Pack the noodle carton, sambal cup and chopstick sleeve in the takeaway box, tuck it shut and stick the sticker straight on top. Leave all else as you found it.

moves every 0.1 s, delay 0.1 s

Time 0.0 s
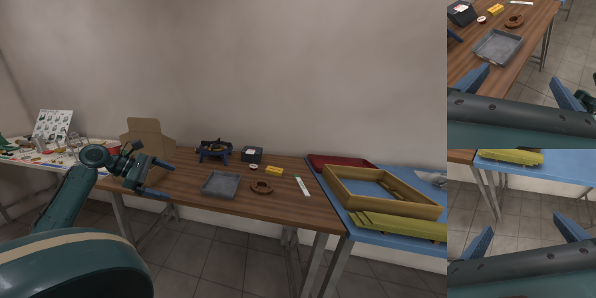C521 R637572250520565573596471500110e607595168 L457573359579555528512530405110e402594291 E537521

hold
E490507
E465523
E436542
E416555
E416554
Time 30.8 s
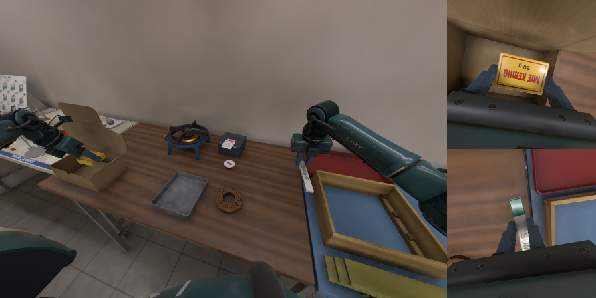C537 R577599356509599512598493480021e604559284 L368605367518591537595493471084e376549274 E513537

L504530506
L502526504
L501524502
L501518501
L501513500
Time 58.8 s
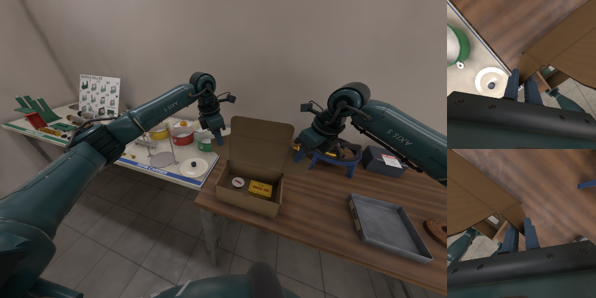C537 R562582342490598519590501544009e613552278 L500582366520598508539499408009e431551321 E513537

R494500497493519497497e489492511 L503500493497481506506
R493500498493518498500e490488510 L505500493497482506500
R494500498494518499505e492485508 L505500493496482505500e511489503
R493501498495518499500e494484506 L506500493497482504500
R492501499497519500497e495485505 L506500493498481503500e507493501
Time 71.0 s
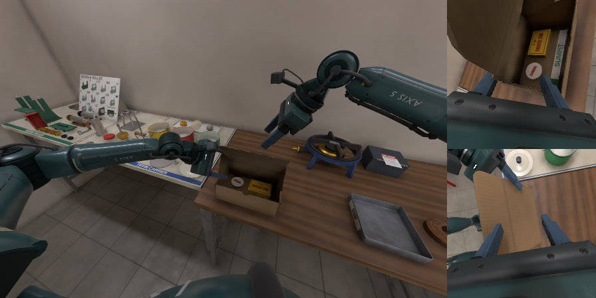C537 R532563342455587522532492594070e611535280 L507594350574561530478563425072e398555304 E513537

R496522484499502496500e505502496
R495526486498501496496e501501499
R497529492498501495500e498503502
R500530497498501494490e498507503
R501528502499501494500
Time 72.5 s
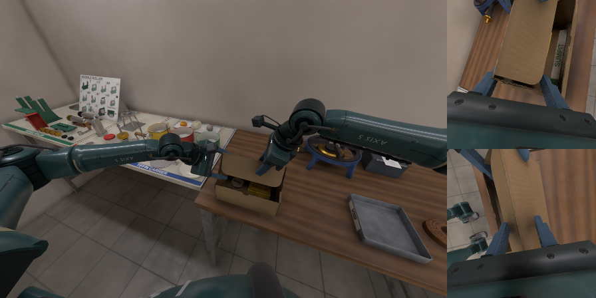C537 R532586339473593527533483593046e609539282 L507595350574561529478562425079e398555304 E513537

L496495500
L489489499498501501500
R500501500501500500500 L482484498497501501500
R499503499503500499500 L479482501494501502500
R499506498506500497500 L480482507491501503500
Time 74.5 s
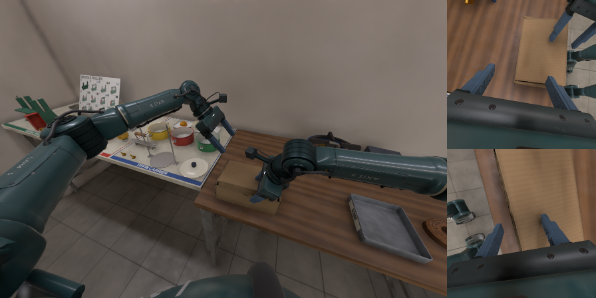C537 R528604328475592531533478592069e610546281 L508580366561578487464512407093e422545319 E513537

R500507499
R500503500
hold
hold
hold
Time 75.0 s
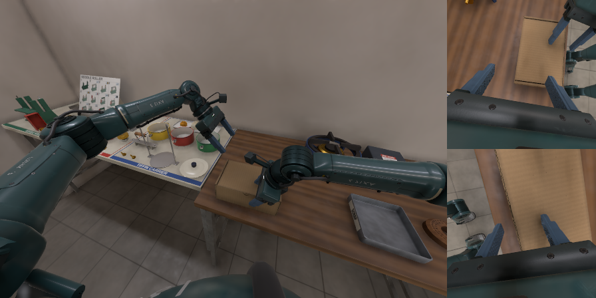C537 R528606328475592531533478592068e610547281 L508580366561578487464512407093e422545319 E513537

hold
R500501500
R500502500
hold
hold
R500501500
R500502500
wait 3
R500496500 L504506496500499500460
R501489500 L508512491500499500460
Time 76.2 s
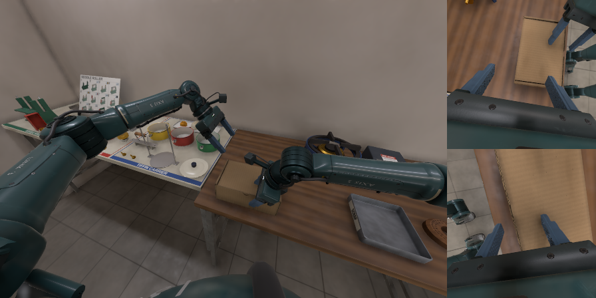C537 R528606328475592531533478592068e610547281 L508581365561578487465512407088e422546319 E513537

R507478501500500499500 L514519485501500500460
R515472502502501498465 L517523481501500500460
R528474504503502497500 L516521483501499500460e500505500
R540480506504502495500 L511515488500499500460
R549486508505503494500 L505506494500500500460
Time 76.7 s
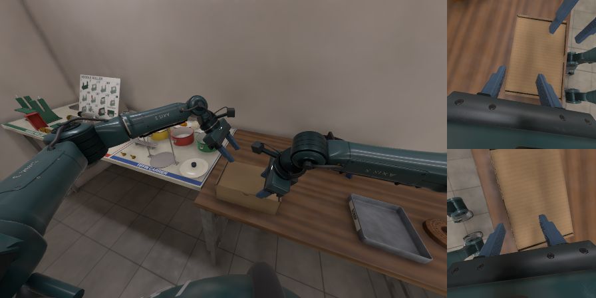C537 R537595329479592534534474590053e617540275 L515590358561578489466513407047e422549318 E513537

R553490510506503494500 L502502498500500500460
R555494511506504494500 L500500500500500500466
R555496510506504494500 L500500500
R555497510506503494500e517498471
R555497510506503494500e514498473
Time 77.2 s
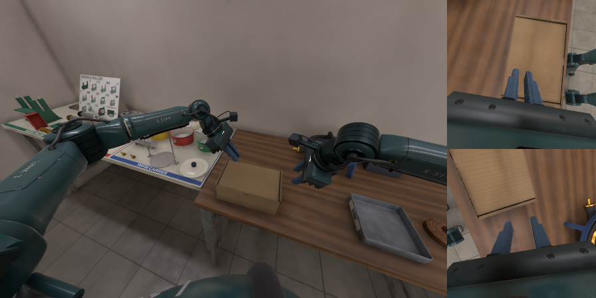C537 R565591335491589545536461585033e628539259 L516591357561578489466513407002e422549318 E513537

R555498510506504493500e512501475
R555499511506504493500e512502474
R555500511506503494500
R555500510506503494500
R555500510506504493500
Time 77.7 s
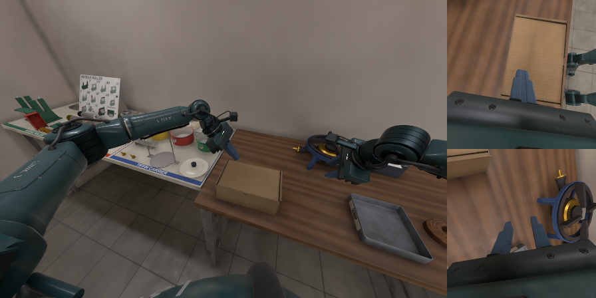C537 R598590341505583556535446577033e634541246 L516591357561578489466513407000e422549319 E513537

R555501510506504493500
R554502510506503494500
R554503510507503494500
R554503510507504494500
R555504510506504493500e502502495
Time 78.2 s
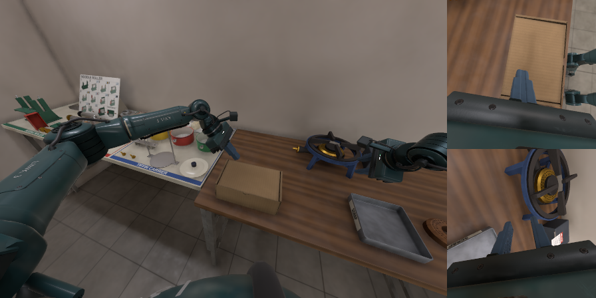C537 R624591347517575564533435568033e636543239 L516591357561578489466513407000e422549319 E513537

R554504510506503493500e501500498
R554505509506503494500
R554507509506504494500
R553509509506504494500
R551509510506503494500
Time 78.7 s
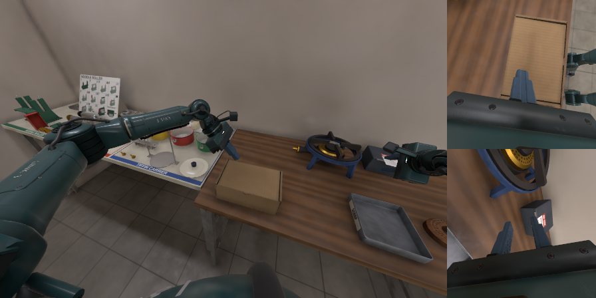C537 R653594352529565570529424558033e636545240 L516591357561578489466513407000e422549319 E513537

R546509508506503494500
R534508506505503495500
R521506504503502497500
R511503503
hold
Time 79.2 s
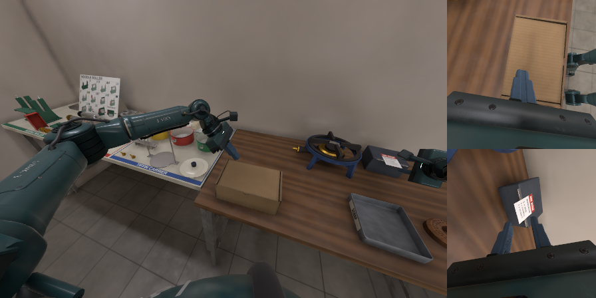C537 R673599356537557574525418551033e634548245 L516591357561578489466513407000e422549319 E513537

R500500500
hold
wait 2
R500504502
R500508504501500500500
R500513508
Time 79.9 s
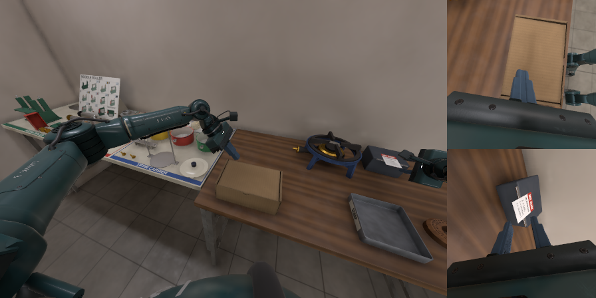C537 R673600356537557574525418551033e634549246 L516591357561578489466513407000e422549319 E513537

R501514511
R503513514
R505508515501501499500
R506503514
R505499511500500500500e493498517
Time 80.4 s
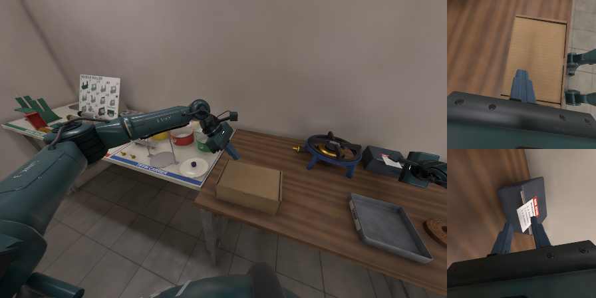C537 R674606363538555574525417549033e630553255 L516591357561578489466513407000e422549318 E513537

R504497507
R502496504
hold
R501499501
R501500500500500500466
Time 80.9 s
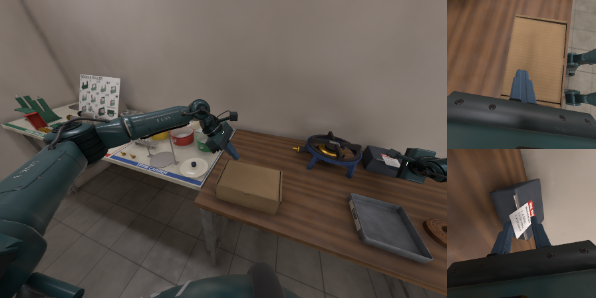C537 R675605366538556574525417550033e628551258 L516591357561578489466513407000e422549319 E513537

hold
hold
hold
hold
hold
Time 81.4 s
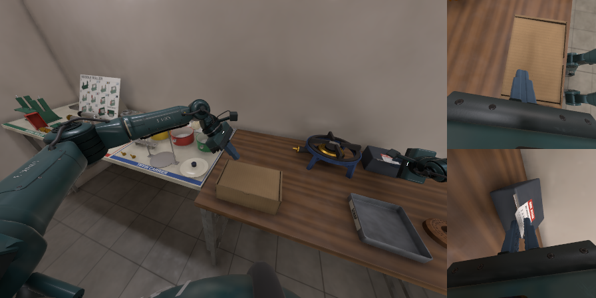C537 R676605365538556574525417550001e629551258 L516591357561578489466513407000e422549319 E513537

hold
hold
hold
hold
R500497499
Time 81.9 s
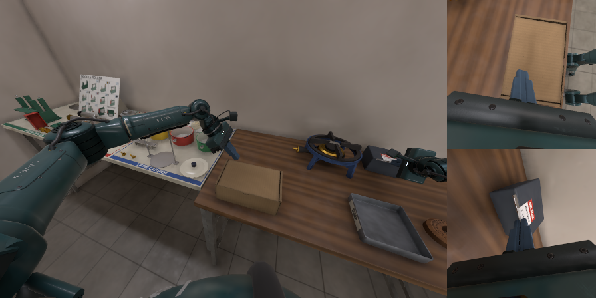C537 R676605366538556574525417550000e628551258 L516591357561578489466513407000e422549319 E513537

R499493499
R499486497
R498479497
R495471496
R491466494
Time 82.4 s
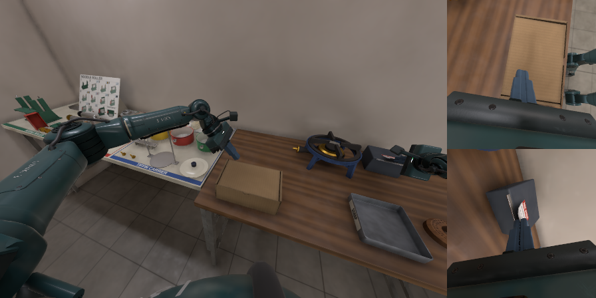C537 R675598365538556574525417550000e631547254 L516591357561578489466513407000e422549319 E513537

R481463492
R471465492
R461470491500499500500
R454478491500498501500
R449485491
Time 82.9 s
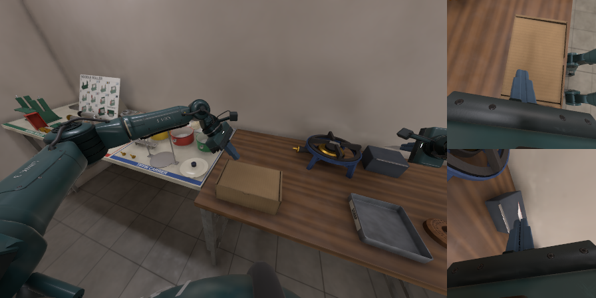C537 R660580360537555574524417550000e635541243 L516591357561578489466513407000e422549319 E513537

R446489491500499500500e502494491
R446494491500498500500
R444496492
R445499492
R445499492499498500500
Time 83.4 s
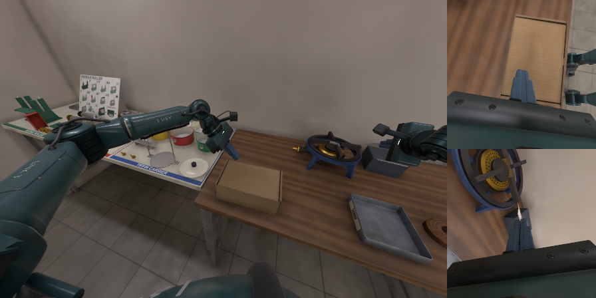C537 R632575355535555576524417550000e635540242 L516591357561578489466513407000e422549319 E513537

R445500491
R445501491e495497517
R445502492500499500500e493496521
R445503493500498500500e491497524
R445505492e488498528
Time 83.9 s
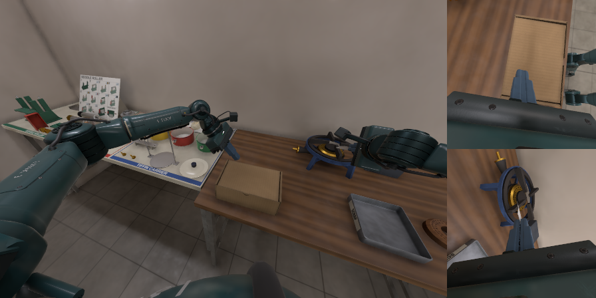C537 R602575349533555576522417551000e632539252 L516591357561578489466513407000e422549319 E513537

R445504492500499500500
R445504492500499500500
R445506492500498500500
R445507493
R446508493
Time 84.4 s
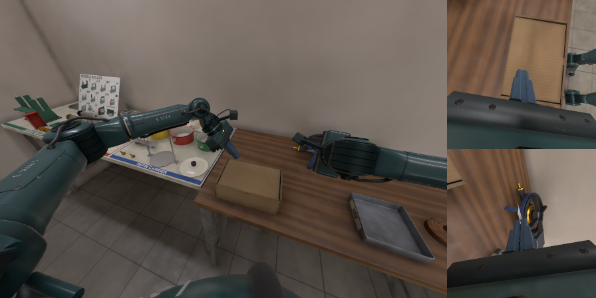C537 R570577344531555577521417551000e621538270 L516590357561578489466513407000e422549319 E513537

R445508492500498501500
R445509492e460501536
R446510493e455490535
R446512494500499500500e450479532
R449514494499498500500e448476526
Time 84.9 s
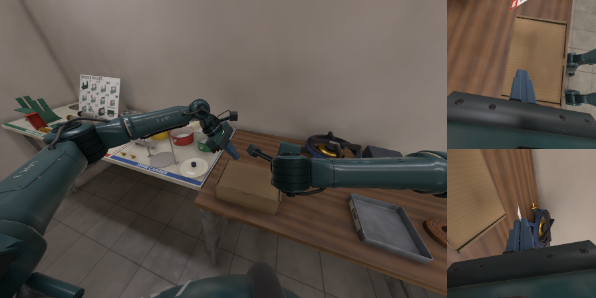C537 R543582340529556578520417552000e598536289 L516591357561578489466513407000e422549319 E513537

R455514495e450478520
R466514497500499500500e461490514
R478511498500499500500
R490506499
hold
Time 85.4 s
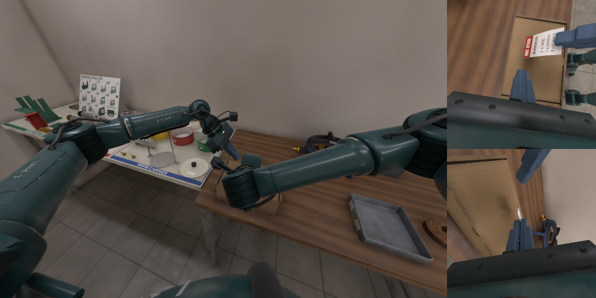C537 R525589338528556578519417553000e580532296 L516591357561578489466513407000e422549318 E513537

hold
hold
R500504502500499500500 L504501499
R501508503500498500500 L508502498
R502513504500498500500 L514504496501499499500
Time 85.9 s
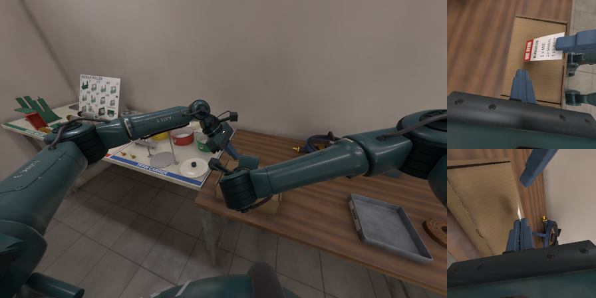C537 R525590338527556578518417553000e581533296 L517591356561578489466513407000e423549319 E513537

R502517503500498500500 L519505494
R500517500 L522506493500499500500
R499514498 L522507493500498500500
R499510497 L519509494
R499507498 L514512496
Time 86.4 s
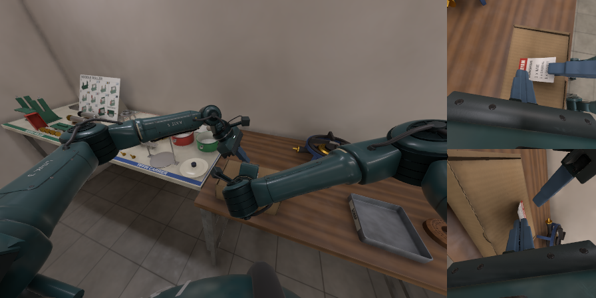C537 R525598339526556579517417553000e580538297 L528594353562578491468514406000e429551321 E513537

L509514498
R500501500 L504514499
L502511499
L500508499
L500504500
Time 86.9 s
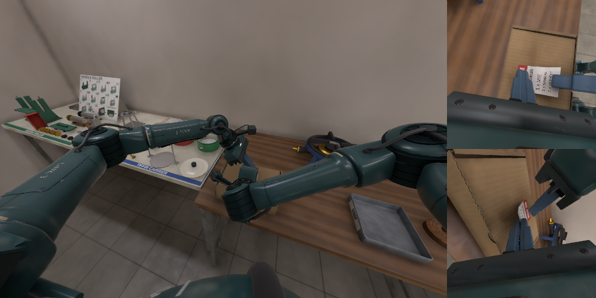C537 R525600338526556579517417553000e580538297 L531601352562578491468514406000e431554321 E513537

hold
hold
hold
L500501500
L500503500
L500504500
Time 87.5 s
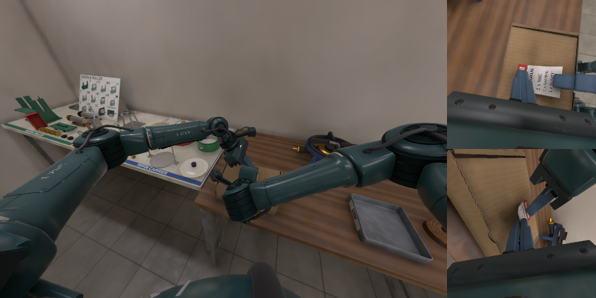C537 R525600338526556579517417553000e580538297 L531602352562578491468514406000e431554321 E513537

L500504500
L500505500
L500506500
hold
hold
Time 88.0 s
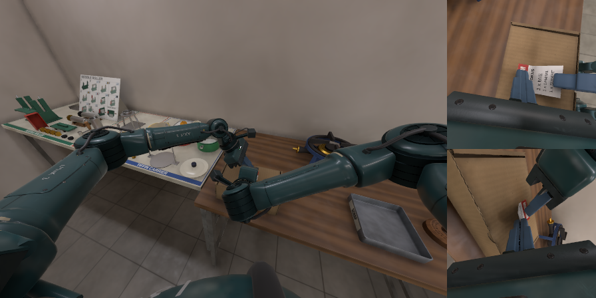C537 R525600339526556579517417553000e580538297 L531603352563578491468515406000e431555321 E513537

hold
hold
hold
hold
R500499500500500500516
R500497500
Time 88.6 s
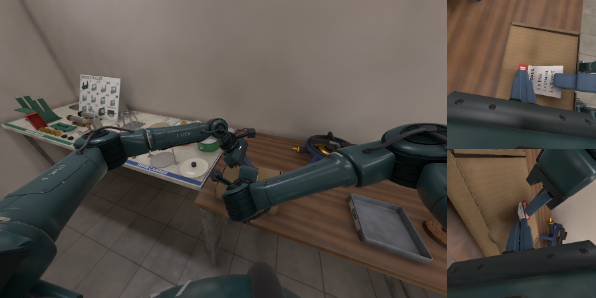C537 R525600339526556579517417553001e580538297 L531603352563577491468515406000e431555321 E513537

R499496498
R498495493
R497495487499500501500
R497493482497500501524e498489499
R501488479492500502500e506483497
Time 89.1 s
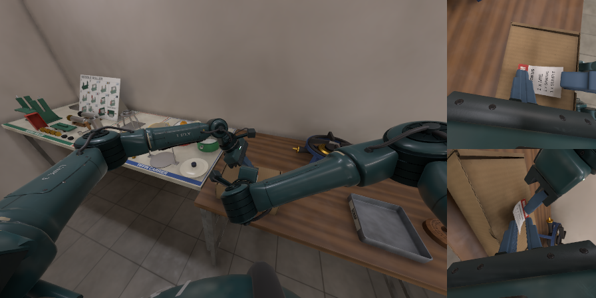C537 R524596333525557578518418555025e579535297 L531602353563577491468515406000e431555321 E513537

R506482478488500504500e517484493 L500505500
R513476479487500505500e528482488 L500502500
R518471481487500505500 L499498498
R525465485490500503500 L496497491
R532464489495500502500 L494497484
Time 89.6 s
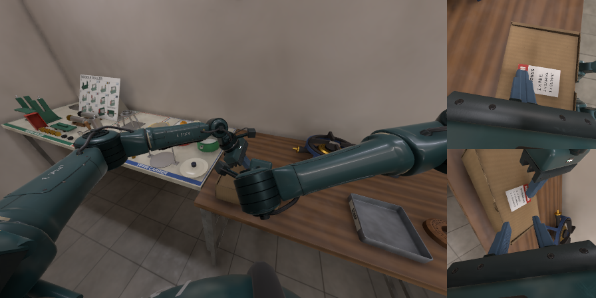C537 R530584323520573565523432570040e594525289 L531602352562578491468514406000e430554320 E513537

R539467495 L495502485
R544470501499501500500 L497506490
R547473507 L499507495
R548475510 L499506498
R549477512
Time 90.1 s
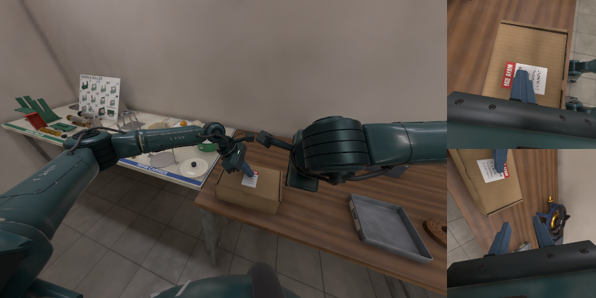C537 R553568323520576562524435572040e617521271 L529603347563577492469515406000e426555320 E513537

R549479512
R547479511 L499502499499500501500
R542479510 L499499497
R532483507e511500477 L496497490
R521489504 L494497484
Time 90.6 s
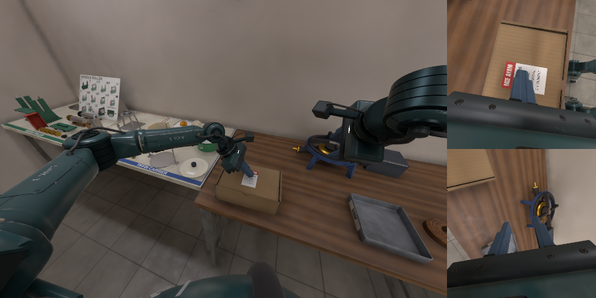C537 R576556329520576562524435572040e628523253 L529602345562578491469514406000e425554319 E513537

R510494501 L495502485
R503498501 L497506491
L499507496
L499506498
hold
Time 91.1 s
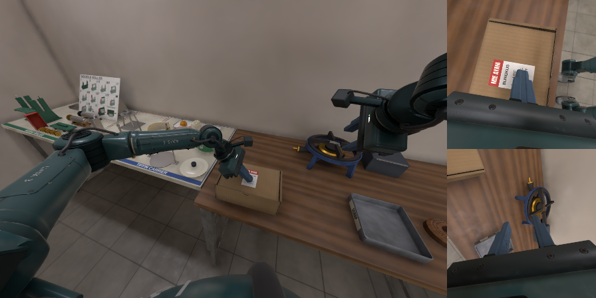C537 R580554330520575562524434572040e629523252 L527602341563577492469515406000e422554318 E513537

R500501500
hold
hold
L499501498
L499493498
L498479500499499502500
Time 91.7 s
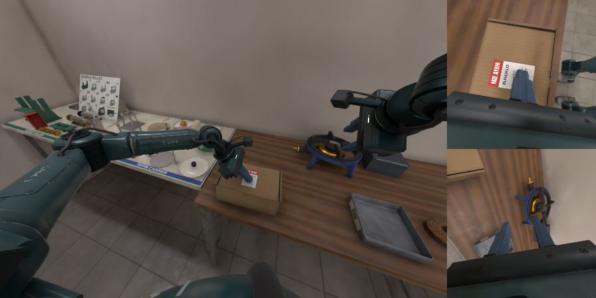C537 R580554330520576562524434572040e629523251 L527602340562578491469514406000e422554318 E513537

L495466501499497502540
L485463501498493503540
L475463502497490504540
Re500499500 L464470504496488505540e475476489
L456477504496487506540
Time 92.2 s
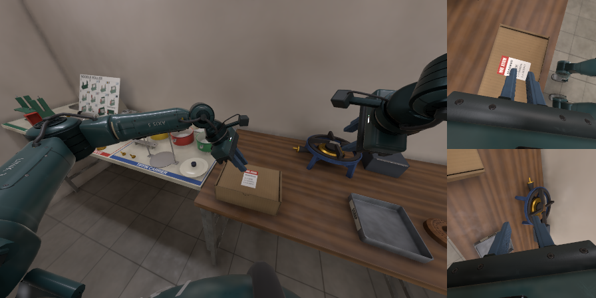C537 R580554330520576562524434572040e629523251 L516583341558581496481509402027e414543316 E513537

L451483504496486506540
L450486504496486506534
L451487504496487506500
L456488504496488506500
L466490503497491505500
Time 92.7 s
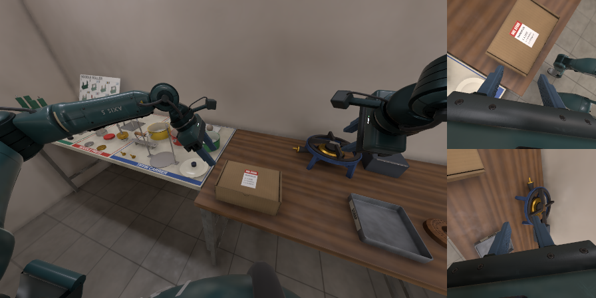C537 R580554330520575562524434572040e629523251 L491576343549587503506501400070e398538305 E513537

L478493501498494503500
L489496501
hold
hold
hold
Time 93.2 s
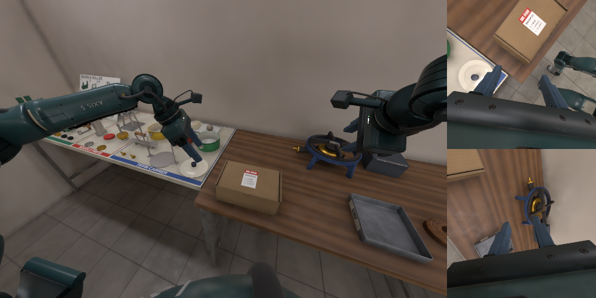C537 R580554330520575562524434572040e629523251 L484574343547588504511499401070e395537302 E513537

hold
hold
hold
hold
hold
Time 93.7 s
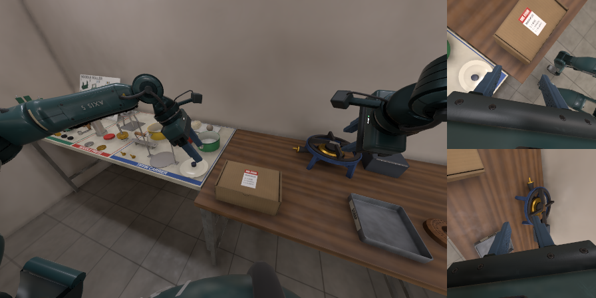C537 R580554330520575562524434572040e629523251 L484574343547588504511499401070e395537302 E513537

hold
hold
hold
hold
hold
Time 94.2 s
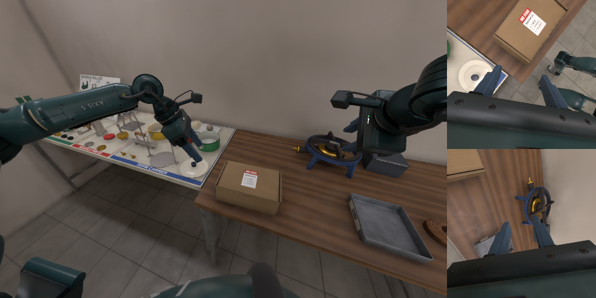C537 R580554330520575562524434572040e629523251 L484574343547588504511499401070e395537302 E513537

done
